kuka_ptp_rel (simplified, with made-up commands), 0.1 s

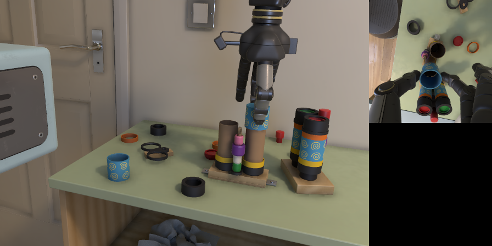R joints 19 41 9 103 -9 36 -27, 715 -140 951, 1 1 -100, 93 38 2, 45, tips 0 -35 176, 30 105 171, 0 33 178, -30 106 171. Torso joints 582. Camera -14 -318 1144, 86 42 -30, 44 -90 3

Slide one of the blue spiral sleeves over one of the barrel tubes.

PTP_REL {A1 -0.05, A2 0.41, A3 -0.09, A4 0.09, A5 -0.08, A6 -0.51, A7 0.05}
GRIP(30.4)
